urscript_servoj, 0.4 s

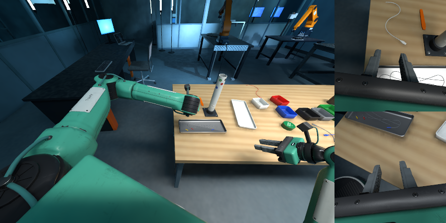R joints 20 21 6 120 63 -103 149, 547 -235 140, 37 63 -68, 86 -51 0, 37. L joints 86 34 -96 113 -143 91 99, 647 146 149, 70 22 -68, 30 -96 0, 37. Torso joints 598. Base. Camera 130 35 594, 66 31 -69, 42 -91 0
servoj([0.3406, 0.3592, 0.1073, 2.0989, 1.0997, -1.7920, 2.5979]) # right
rq_move(170) # right
servoj([1.5081, 0.5958, -1.6802, 1.9772, -2.5012, 1.5856, 1.7321]) # left
rq_move(170) # left
set_torso([0.598])
set_base([0.000, 0.000, 0.0000])

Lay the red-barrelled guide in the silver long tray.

halt
